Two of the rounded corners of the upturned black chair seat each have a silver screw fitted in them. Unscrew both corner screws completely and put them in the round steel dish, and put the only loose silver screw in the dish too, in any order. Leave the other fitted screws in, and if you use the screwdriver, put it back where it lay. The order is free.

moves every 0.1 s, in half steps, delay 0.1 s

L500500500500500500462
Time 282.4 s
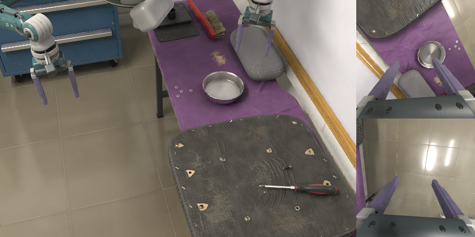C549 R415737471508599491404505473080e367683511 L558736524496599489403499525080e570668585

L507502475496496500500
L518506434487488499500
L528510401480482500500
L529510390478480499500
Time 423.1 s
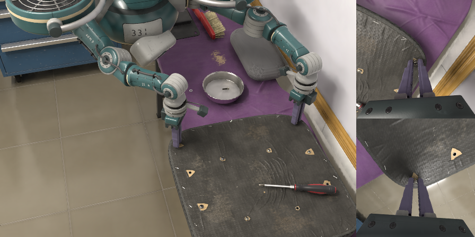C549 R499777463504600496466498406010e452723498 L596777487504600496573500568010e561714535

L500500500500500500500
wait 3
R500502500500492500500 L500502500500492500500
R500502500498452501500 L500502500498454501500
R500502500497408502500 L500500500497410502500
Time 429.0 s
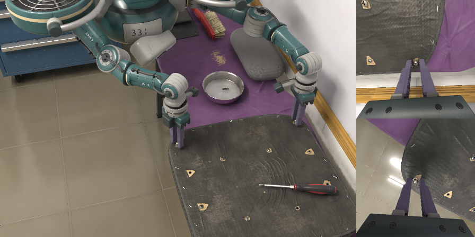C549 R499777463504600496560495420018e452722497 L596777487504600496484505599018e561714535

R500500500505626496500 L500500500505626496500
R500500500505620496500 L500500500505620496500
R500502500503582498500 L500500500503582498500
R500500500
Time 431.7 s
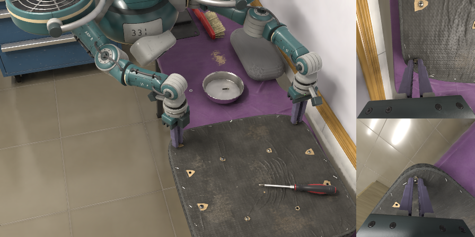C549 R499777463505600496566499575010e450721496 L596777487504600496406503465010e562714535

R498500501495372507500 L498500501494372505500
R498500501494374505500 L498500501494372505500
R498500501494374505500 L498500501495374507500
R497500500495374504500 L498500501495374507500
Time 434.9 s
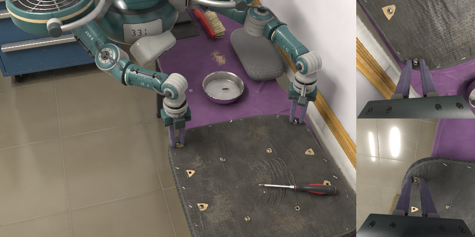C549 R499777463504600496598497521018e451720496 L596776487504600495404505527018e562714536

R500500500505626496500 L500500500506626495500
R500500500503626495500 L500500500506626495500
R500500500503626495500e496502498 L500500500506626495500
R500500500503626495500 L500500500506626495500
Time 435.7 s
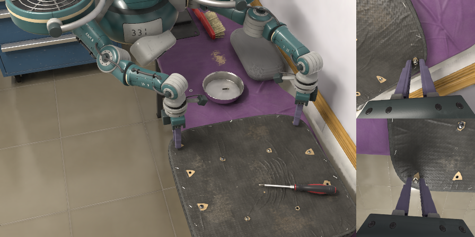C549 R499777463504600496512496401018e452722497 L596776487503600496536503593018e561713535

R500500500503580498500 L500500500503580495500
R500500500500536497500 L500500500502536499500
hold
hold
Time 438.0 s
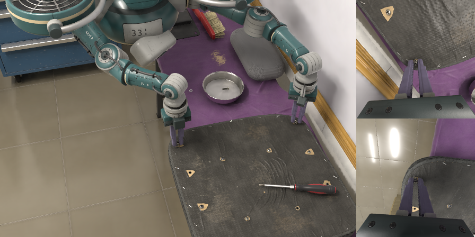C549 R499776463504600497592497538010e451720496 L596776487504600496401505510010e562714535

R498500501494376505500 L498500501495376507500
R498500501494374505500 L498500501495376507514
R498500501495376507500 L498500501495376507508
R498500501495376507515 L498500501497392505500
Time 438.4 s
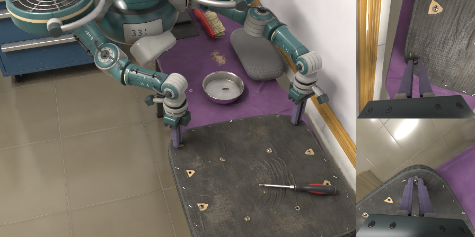C549 R499776463504600496535502594010e450720495 L596776487504600496425500434010e562714536

R498500501495376507508 L498500501498466501500
R498500501495390504500 L498500501502552499500
R500500500498466501500 L500502500505608496500
R500500500502550499500 L500502500506624495500
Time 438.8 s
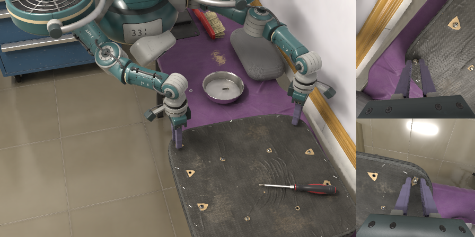C549 R499776463504600497459505591025e451719496 L596776487504600496446499416018e562714536

R500500500505608496500e500498500 L500500500505624493500
R500500500503622495500 L501500502503624495500
R500500500503624495500 L500500500505624496500
R500500500505624496500 L499500498505624496500
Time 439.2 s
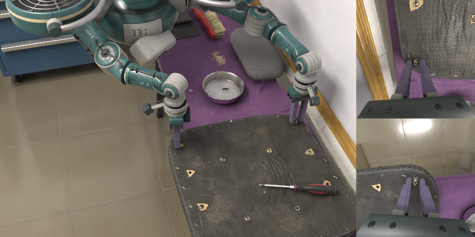C549 R499776463504600497497504600018e450719495 L596776487505600496404503472018e562714536

R499500498506624495500 L499500498506624495500
R500500500505624496500 L501500502505624493500
R500500500503624495500 L500500500506626495500
R501500502503624495500 L500500500506626495500
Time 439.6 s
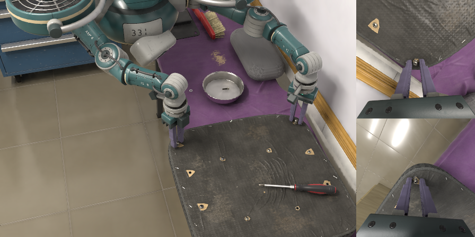C549 R499776463504600496578499563018e451720496 L596776487504600496420506560018e562714535

R500502500503624495500 L499500498506626495500
R499500498505624496500e500498503 L500500500505624496500
R500500500506624495500 L501500502505624496500
R502500499505626493500 L500500500505626496482
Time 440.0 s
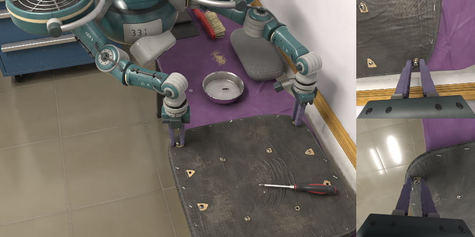C549 R499777463504600496599496487018e451721496 L596777487504600496489504599018e561714535

R500500500503624495500 L500500500505624493500
R500500500505624496500 L500500500505616493500
R500500500505624496500 L500500500505580496500
R500500500505624496482 L500500500502538499500
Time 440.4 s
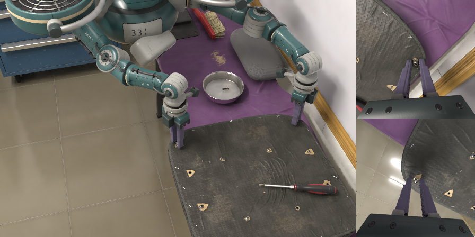C549 R499776463504600496558495419018e452722497 L596777487504600496564500576014e561714535

R500500500503624495500
R500500500503616495500
R500500500502578496500
hold
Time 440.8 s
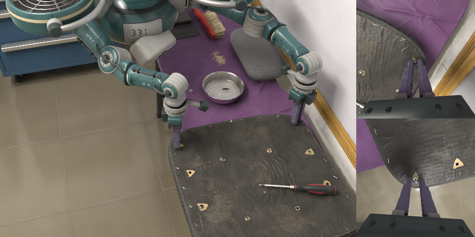C549 R499776463504600496481497402018e452723498 L596777487504600496576500565010e561714535

R500500500500508500500
hold
hold
hold
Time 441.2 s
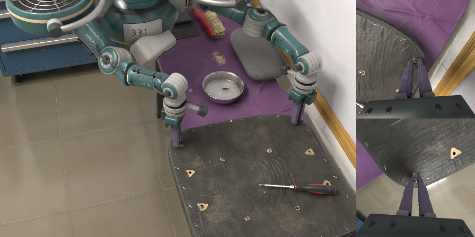C549 R499776463504600496466498406010e452723498 L596777487504600496576500565010e561714535

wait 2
R500500500500492500500 L500498500500492500500
R500500500498454501500 L500498500498454501500
R500500500497410502500e494492492 L500498500495410504500
R500500500497382505500 L500498500495382507500
R500500500495374507500 L500498500495374507500
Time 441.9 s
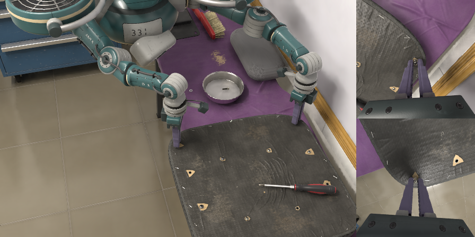C549 R499776463504600496493497400010e452723497 L596777487504600496556501583010e561714535

R500500500494374505500 L500498500495374507500
R501500502495372504500 L500498500494374505500
R501500502497374505500 L500498500494374505500
R501498502497374505500 L500498500494372505500
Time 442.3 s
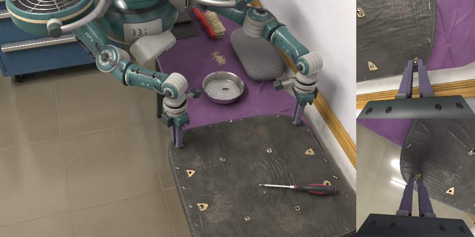C549 R499776463504600496568494427010e451721497 L596776487504600496477505597010e561714535

R500498503497374505500 L500498500494372505500
R500498503497374505500 L500498500494374505500
R500498503497372505500 L500496500495374507500
R500498503495374507500 L500496500495374507500
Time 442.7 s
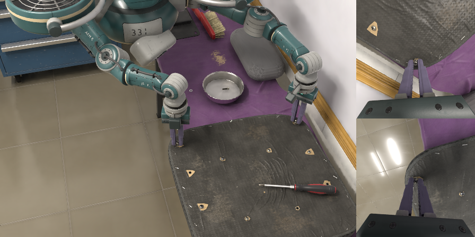C549 R499776463504600496600496502010e451721496 L596776487504600496412506548010e562714536

R498498501495374507500 L500496500494374505500
R498498501495374507500 L500496500495374504500
R498498501497374505500 L500496500494374505500
R498498501497374505500 L498496501495372507500
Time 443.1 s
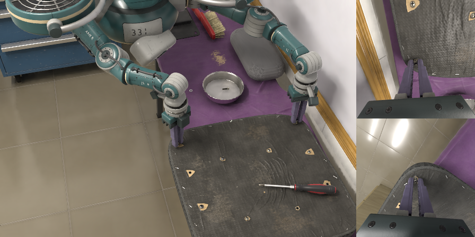C549 R499776463504600496574500568010e451720496 L596776487504600495403503478010e562714536

R498498501497374505500e495490497 L498496501494374505500
R497498500494374505500 L498496501495374507500e501490502
R497498500494374505500 L500498500495374507500
R497498500494372505500 L500500500495372507500
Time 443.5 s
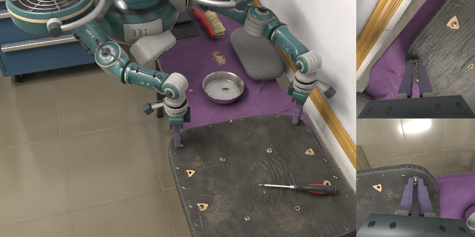C549 R499776463504600496490504599010e450718495 L596776487505600496460498409010e562714536

R497498500495374507500 L500500500497372505500
R497498500497374505500 L498500501495374504500
R499500498497374505500 L499500498495374504500
R499500498495372504500 L500500500494374505500
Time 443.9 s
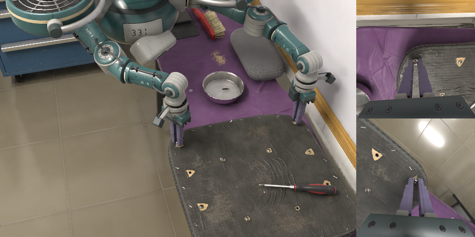C549 R499776463504600497420505559010e450718495 L596776487504600496541495409010e561713535

R499500498494374505500 L499500498494372505500
R499498498494374505500 L499498498494372505500
R499498498494374505500 L500498497494374505500
R499498498495380504500 L502498499494382505500
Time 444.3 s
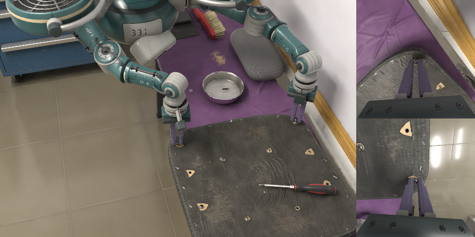C549 R499776463504600496402503480010e450717495 L595776487504600497595495470010e562713535

R502498499498418504500 L502500499497420502500
L502500499498462501500
hold
hold
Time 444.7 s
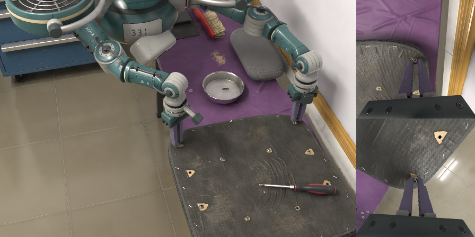C549 R499776463503600497428500431010e451717495 L596775487504600496597497524010e561713535

R500500497499500498500
hold
hold
hold
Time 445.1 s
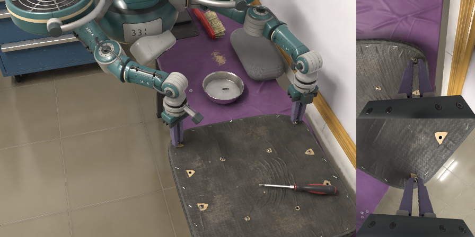C549 R499776463504600497428500430010e450717495 L596775487504600496597497525010e561713535

hold
hold
L500500497
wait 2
R499496498 L500496497
R499492498 L500492497
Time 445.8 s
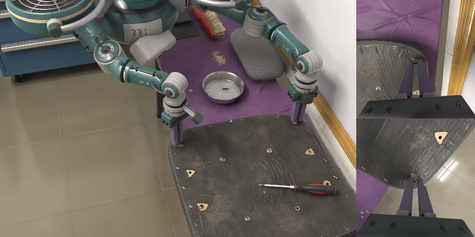C549 R499776463504600497428500430010e450717495 L596775487504600497597497525010e561713535

R502490499 L500490497
R502490499 L500488497
R502488499 L500488497
R500488500 L500488500
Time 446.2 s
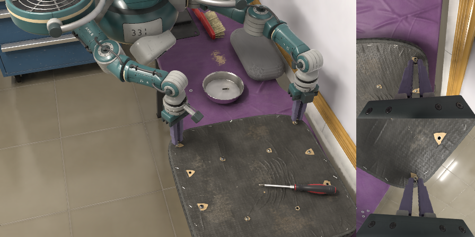C549 R499774463504600496428500430010e450716495 L596774487504600496597497525010e561712535

R500492500
hold
L500500500
hold
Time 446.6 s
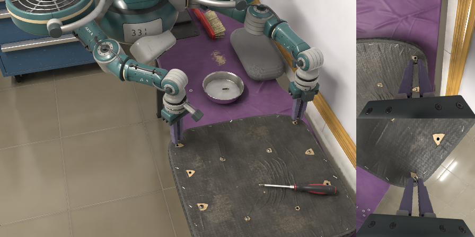C549 R499773463504600496428500430010e450716495 L596772487504600496597497525010e562711535

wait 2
R500496500 L500496500
R500486500e499482498 L500488500e499488498
R500472500e499466498 L500474500e499474498
R500458500e500452500 L500458500e499458498
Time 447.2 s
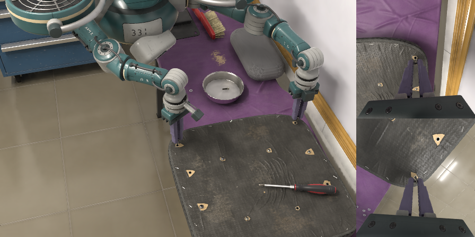C549 R499772463504600496428500430010e450715495 L596772487504600496597497525010e561711535

R500448500e500446500 L500446500e500448500
R500438500e500442500 L500436500e500442500
R500436500e500442500 L500436500e500442500
R500438500e500444500 L500440500e500444500
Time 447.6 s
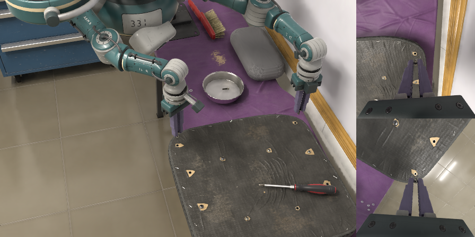C549 R499764463504600496428500430010e450705494 L596763487504600496597497525010e561702535

R500448500e500448500 L501448502e499448498
R500450500e500448500 L500448500e499448498
R500450500e500450500 L500450500e499448498
R500450500e500450500 L500452500e500450500
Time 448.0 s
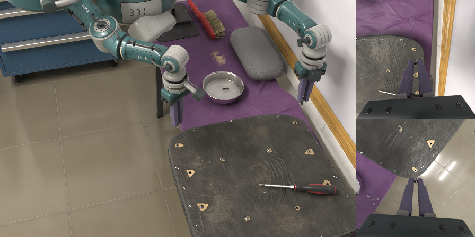C549 R499751463504600496428500430010e450694494 L596751487504600496597497525010e561691535

R500448500e500448500 L500450500e500448500
R500450500e500448500 L500448500e500448500
R500454500e500452500 L500454500e500452500
R500468500e501460502 L500466500e499460498
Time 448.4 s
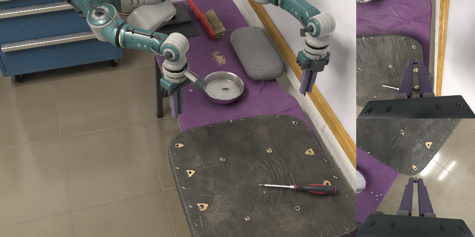C549 R499741463504600496428500430010e450684494 L596741487504600496597497525010e561681535

R500482500 L500482500
L500494500
hold
hold
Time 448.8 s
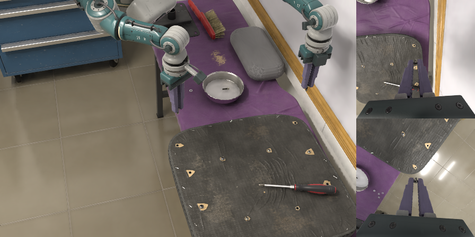C549 R499737463504600496428500430010e450679495 L596737487504600496597497525010e561676535

R500498500
hold
L498502501
L494506505498502501500
L491510507497504500500
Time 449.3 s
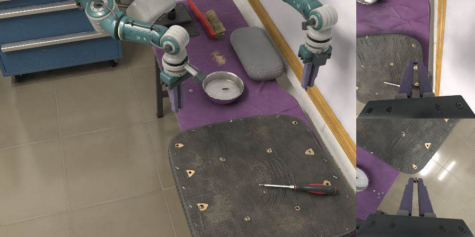C549 R499737463504600496428500430010e450679494 L596737487504600496597497525010e561676535

L482510507497508500500e520520541
L475512504497510500500e515536532
L479510506496508501500e507554528
L493508513496502498500e502558524
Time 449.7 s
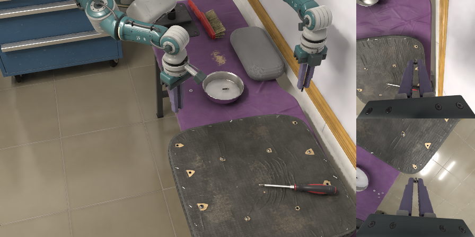C549 R499737463504600496428500430010e450679494 L593738488504600495598497522010e565680541

L496508514496500498500e498552520
L493508511496502498500e497542518
L489508509496504498500e497536518
L489508512496504498500e498532520
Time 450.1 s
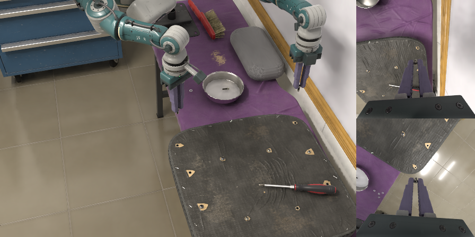C549 R499737463504600496428500430010e450679494 L591740490505600492598497519010e565690545

L489508512496504498500e498530520
L480516516494508499500e493542533
L464530526489514499500e490562554
L450540537485518497500e484570577
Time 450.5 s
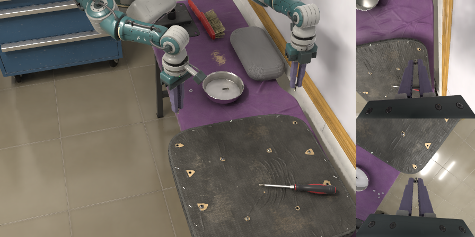C549 R499737463504600496428500430010e450679494 L588742493506599488599496516010e565696550

L442546546482522494500e479566596
L435548550481524492500e467564600
L430552553481528495500e457560606
L428556560481528495500e448550611
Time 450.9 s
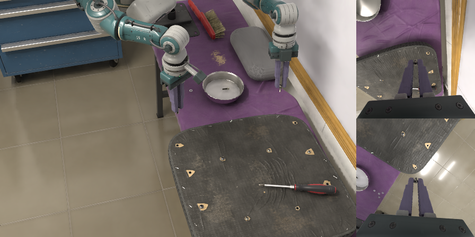C549 R499737463504600497428500430010e450679494 L578750500508597475600493503010e561709567

L428554567483530495500
L428552573486530496500
L430548576489530499500
L432546578492530499500
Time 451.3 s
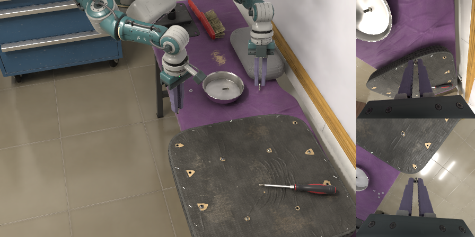C549 R499737463504600497428500430010e450679494 L565760513505593462598489485010e550717588

L436546577493528498500
L441548570493526498500
L451554557494520499500
L461558541497516500500e460486537
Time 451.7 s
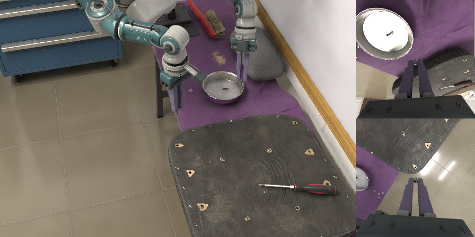C549 R499737463504600497428500430010e450679494 L554768526499590457594486469010e537715606

L474562526e475496517
L486558514500504500500
L494550505
L496538501
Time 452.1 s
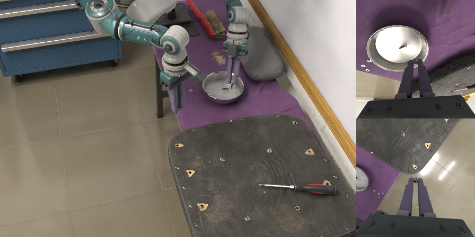C549 R499737463504600496428500430010e450679494 L547780533496589455591485461010e531714611

L498528501
L498522501
L500516500
hold
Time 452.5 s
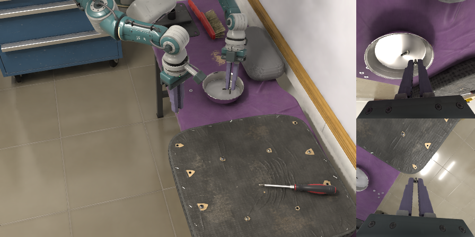C549 R499737463504600496428500430010e450679494 L546787534495589455591485461010e530716609

hold
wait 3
L501500502499500498500
hold
hold
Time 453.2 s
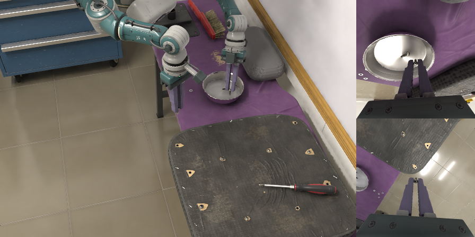C549 R499737463504600496428500430010e450679494 L546788533496589455591485461010e530716609

hold
L500500500500500500518
hold
hold
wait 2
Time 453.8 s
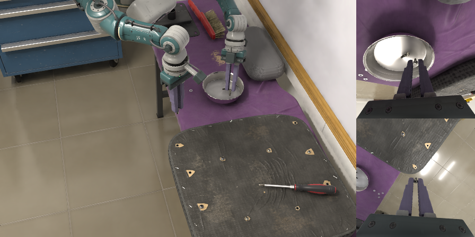C549 R499737463504600496428500430010e450679494 L547788534496589455591484461017e529716609

hold
hold
hold
R510516515495494494500 L500478500
R519534533490486485500 L503454500
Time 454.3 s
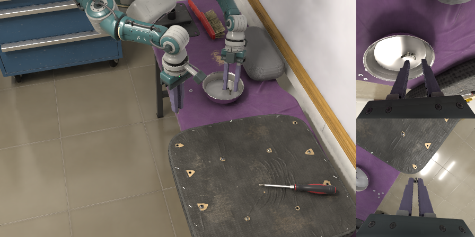C549 R499737463504600496428500430010e450679494 L547788534496589455591484461028e529716609

R526548551490482478500 L507436497500498500500e517480512
R531554557489480473500 L517432489500496500500
R534558562488476472500 L528430475502492499500
R534558565486476470500 L541434462502486499500
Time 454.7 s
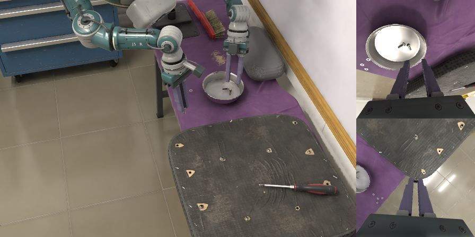C549 R504746472519598489437504422010e440689491 L549776532497589455591484463028e532713611

R535558569486476470500 L553438448503480498500
R537554572489478470500 L562442437502476496500
R542550582493478472500 L570442431503474495500e565512425
R546544589500482474500 L575444430503474495500
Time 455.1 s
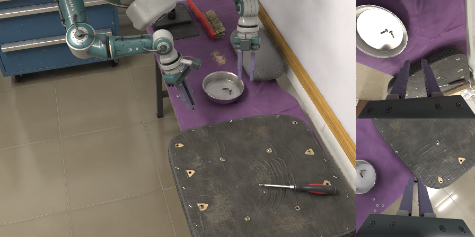C549 R511757485539591485451507413010e433700493 L559764522505590457595483475028e540716603

R548540595504484476500 L573446431503474495500e554510408
R547538601508486475500 L573444431502472493500e544510401
R547536603508486475500 L561452441503476495500
R547536603510486477500 L538468464502486496500
